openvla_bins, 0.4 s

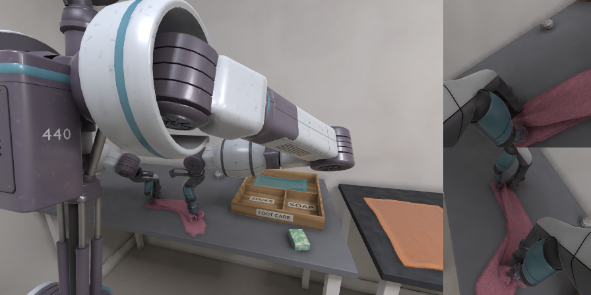R -121 266 875, 15 99 4, -37 2 93, 0, tips 21 47 153, 31 61 155, 6 62 154. L -344 254 1028, 4 96 29, -17 29 -94, 33, tips 21 -31 153, 30 -84 155, 6 -85 155. Base. Camera 558, -4 -96 -29

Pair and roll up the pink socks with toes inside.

116 128 152 75 137 107 1 128 128 128 128 128 128 128 128 128 128 127 128 128 128 128 81 128 127 128 128 129 128 128 128 128 128 128 128
